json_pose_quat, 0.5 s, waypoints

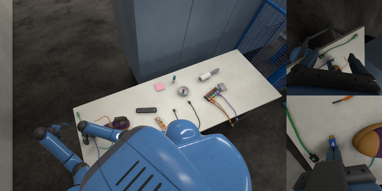R 529 168 14, 0 0 -100, -26 -97 0, 6. L 610 311 143, 21 -27 -94, 68 -65 34, 94. Base. Camera 8 -19 1250, 43 -23 -87, -53 -85 -4
{"right": {"position": [0.529, 0.168, 0.014], "rotation": [0.000, 0.992, -0.130, -0.001], "gripper": 0.006}, "left": {"position": [0.610, 0.311, 0.143], "rotation": [0.170, 0.908, 0.381, 0.045], "gripper": 0.094}, "base": [0.000, 0.000, 0.000]}

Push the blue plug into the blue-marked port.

{"right": {"position": [0.529, 0.169, 0.065], "rotation": [-0.018, 0.992, -0.121, 0.022], "gripper": 0.000}, "left": {"position": [0.610, 0.311, 0.142]}, "base": [0.000, 0.000, 0.001]}
